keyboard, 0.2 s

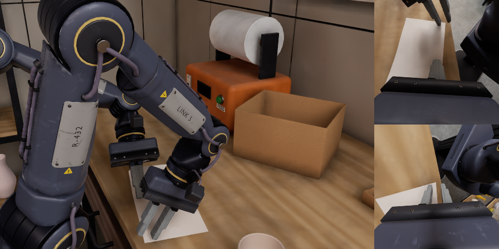R -76 481 597, -48 87 -14, -83 -50 -25, 21. L -109 486 735, 20 74 -64, -96 0 -29, 0. Camera 1383, 0 40 92, 100 0 0

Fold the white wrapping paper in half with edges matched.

L> a5 w17
